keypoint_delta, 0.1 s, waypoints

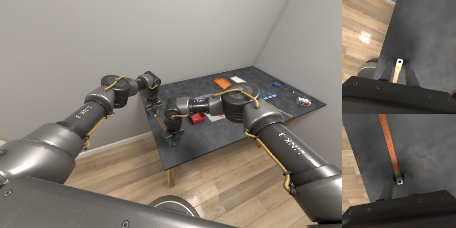R 15 620 342, 0 100 0, 86 0 51, 29. L -121 620 570, 0 100 0, 86 0 51, 30. Base. Camera 632, 0 74 68, 100 0 0

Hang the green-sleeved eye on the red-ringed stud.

R500502500526500514475500484 L500501500475500485527500515 B500500500
